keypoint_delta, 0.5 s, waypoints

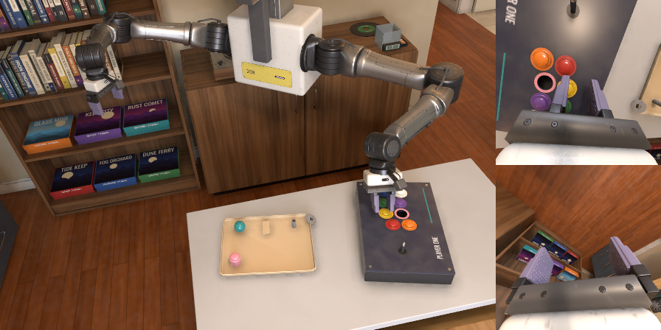R -546 771 1232, 1 100 -2, -43 -2 -90, 94. L 292 938 841, 1 90 -44, -100 0 -2, 30. Base. Camera 1860, -6 66 75, 100 10 0

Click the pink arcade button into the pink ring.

R499500500 L325499457485499507484499493 B500500500
